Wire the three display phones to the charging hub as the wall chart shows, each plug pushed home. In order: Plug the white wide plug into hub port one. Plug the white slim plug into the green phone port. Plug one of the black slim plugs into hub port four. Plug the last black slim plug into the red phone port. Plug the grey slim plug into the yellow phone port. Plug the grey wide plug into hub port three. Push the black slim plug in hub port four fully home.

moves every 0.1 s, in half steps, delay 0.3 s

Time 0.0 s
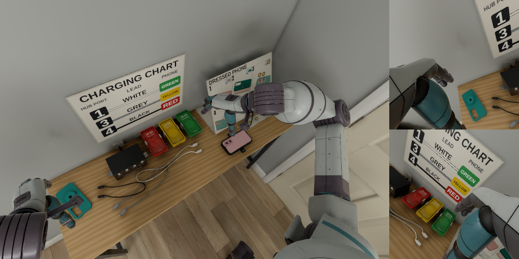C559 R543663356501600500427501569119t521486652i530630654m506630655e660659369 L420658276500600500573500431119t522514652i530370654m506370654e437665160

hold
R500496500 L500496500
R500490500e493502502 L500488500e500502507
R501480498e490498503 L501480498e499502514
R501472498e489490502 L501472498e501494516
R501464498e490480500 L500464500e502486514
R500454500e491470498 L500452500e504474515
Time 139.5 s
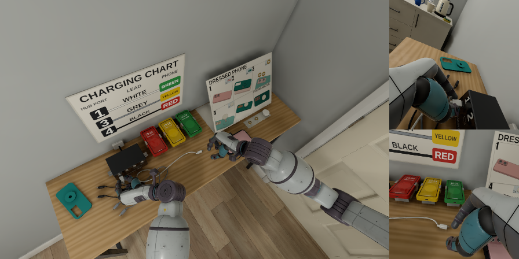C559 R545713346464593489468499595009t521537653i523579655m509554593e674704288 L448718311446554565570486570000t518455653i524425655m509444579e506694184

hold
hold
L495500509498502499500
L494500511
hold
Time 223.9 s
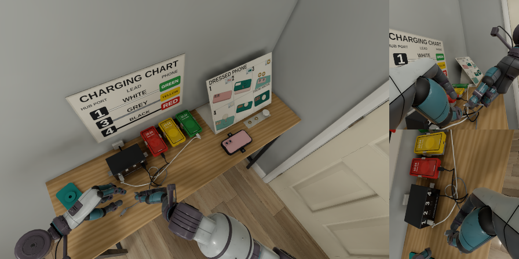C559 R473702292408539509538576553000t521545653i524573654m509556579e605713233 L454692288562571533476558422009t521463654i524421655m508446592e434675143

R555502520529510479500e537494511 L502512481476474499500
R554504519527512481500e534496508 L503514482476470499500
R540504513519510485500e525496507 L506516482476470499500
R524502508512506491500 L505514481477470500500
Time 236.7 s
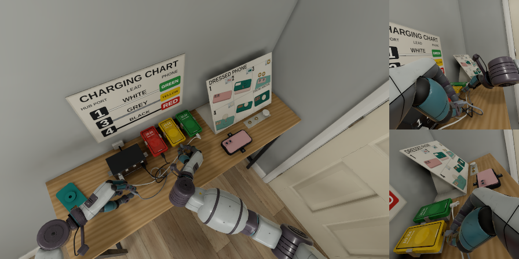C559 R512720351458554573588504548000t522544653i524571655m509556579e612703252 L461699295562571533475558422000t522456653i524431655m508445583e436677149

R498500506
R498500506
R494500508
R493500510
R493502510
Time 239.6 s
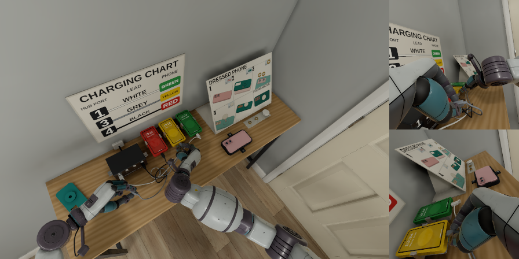C559 R510720354460554574590508542000t520545653i524572655m509556579e606703252 L461699295562571533475558422000t522456653i524431655m508445583e436677149

hold
hold
R495504506
R498504503
Re502498507
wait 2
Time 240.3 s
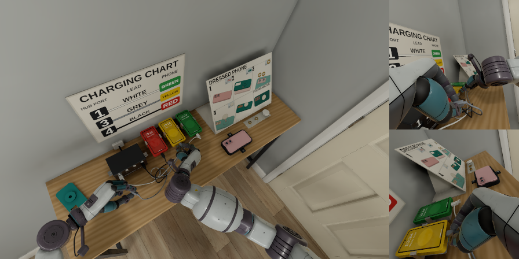C559 R510720354460554574590508543000t520545653i524572655m509556579e606703252 L461699295562571533475558422000t522456653i524431655m508445583e436677149

R495500504
hold
hold
R498502503t504510497i502488496
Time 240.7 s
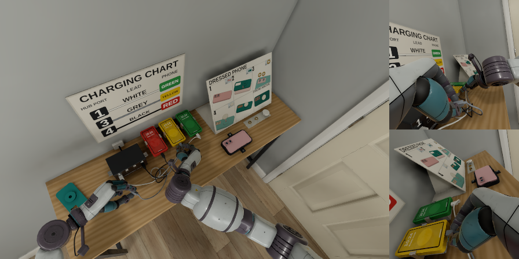C559 R510720353460554574590509543000t521545653i524572655m509556579e607703253 L461699295562571533475558422000t522456653i524431655m508445583e436677149

Rt502503499i501496499
Rt500499500i500501500
hold
Rt500499500
R500498500t500499500i500500499
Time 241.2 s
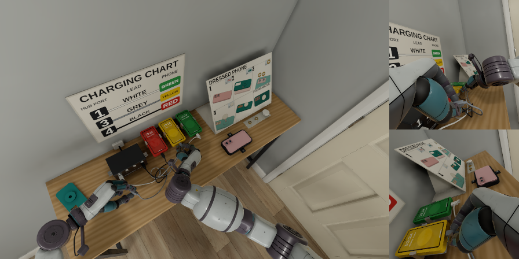C559 R510720353460554574590509543000t521544653i524572655m509556579e607703253 L461699295562571533475558422000t522456653i524431655m508445583e436677149

R503482492t500498500i499501500
R511464483
R518448466499498502500t500495500i499504500m500500501
R521444450496496505500t500494500i499505500m500498505e533506493
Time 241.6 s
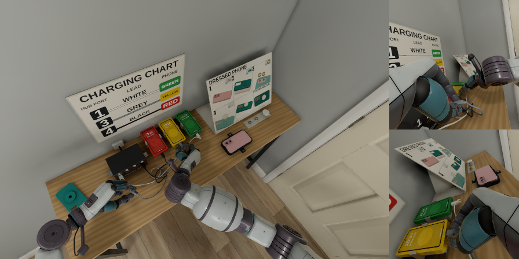C559 R510720354460554574590509543002t521543653i524574655m509556579e607703253 L461699295562571533476558422000t522456653i524431655m508445583e436677149

R505454438490492513500m500499504e528508486
R483466434483486519500t501497500m500499508e517512478
R471476430479482524500i500501500e509518472
R468478430478482526500m500500504e505518471
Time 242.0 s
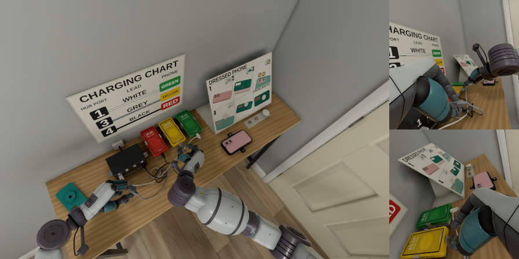C559 R513710347458554573589511544008t521538653i523578655m509555581e612704252 L461699295562571533476558422000t522456653i524431655m508445583e436677149

R467480429476482524500m500500503e500518470
R467474432476482524500m500500503e496514472
R469480428476482524500e498516470
R468480430476482524500m500500503e495516471
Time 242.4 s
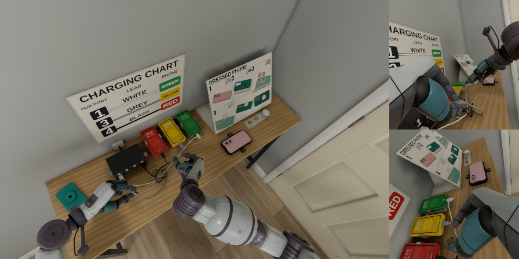C559 R507705332441555559581531551012t521535653i523581655m509554588e614707246 L461699295562571533476558422000t522456653i524431655m508445583e436677149

R468480430475482523500e489514469
R467478432475482523500e486512469
R467478432474484523500e484512468
R467484432473484522500e486512472
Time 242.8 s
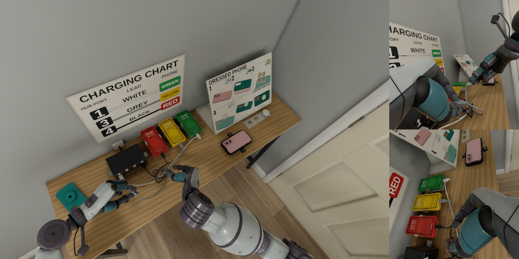C559 R500700316425552542566553552012t522535653i523581655m509554591e613711240 L461699295562571533476558422000t522456653i524431655m508445583e436677149

R469486438476484522500e504502498
R469494446478486519500e512498507
R473506459482488514500e504502498
R474514472486490512500e497506485
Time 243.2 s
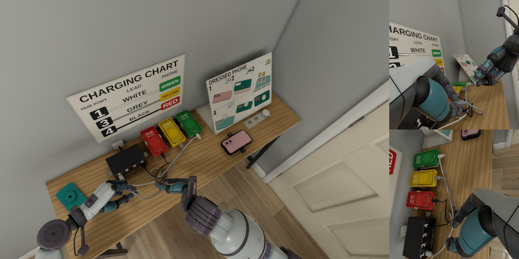C559 R493695302415545526552570548012t522535653i523581655m509554593e610713233 L461699295562571533475558422000t522456653i524431655m508445583e436677149

R477530484490492507500e498506483
R479534494e500504487
R487524500499498502500
hold
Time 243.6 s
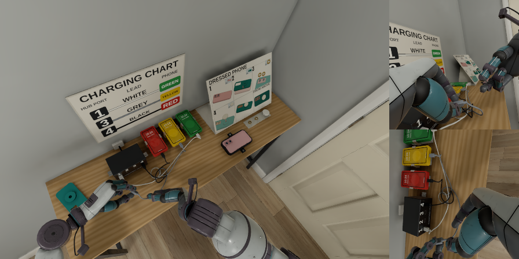C559 R486695291407536511537583540012t522535653i523581655m509554593e611714232 L461699295562571533475558422000t522456653i524431655m508445583e436677149

R502500501
hold
hold
hold
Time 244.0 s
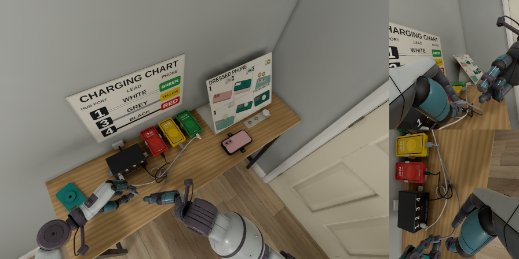C559 R483700290407535508535585539012t522535653i523581655m509554593e611715230 L461699295562571533475558422000t522456653i524431655m508445583e436677149

R488490519500496500500
R476480537502490501500
R465484536
R460500522501496498500
